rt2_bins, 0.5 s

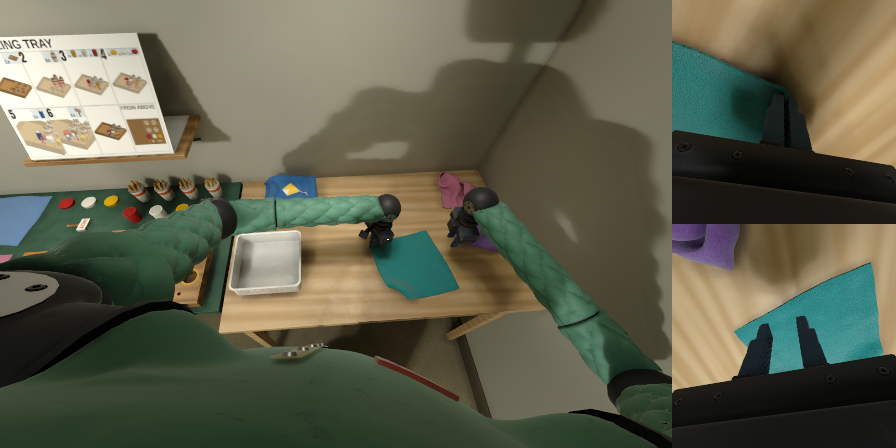R 662 -277 893, 0 0 -100, -97 -26 0, 29. L 631 -12 817, -6 8 -99, 76 64 0, 3. Base. Camera 133 13 1679, 53 13 -84, 23 -97 0

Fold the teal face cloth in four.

0 155 153 116 125 134 148 189 128 129 128 128 128 128 255 128 128 128
